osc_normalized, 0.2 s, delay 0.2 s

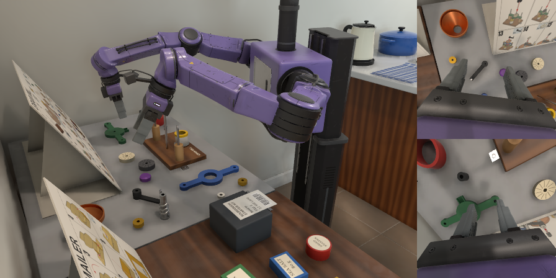R 632 -151 117, -17 -2 -99, -12 99 0, 40. L 548 262 216, 51 0 -86, 1 -100 0, 72. Base. Camera 489 1142 613, -13 -89 -44, -99 16 -2

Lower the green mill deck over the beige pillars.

[0.030, -0.007, -0.073, -0.013, -0.047, -0.425, 0.15, 0.000, 0.000, 0.000, 0.000, 0.000, 0.000, -0.52, 0.000, 0.000, 0.000]
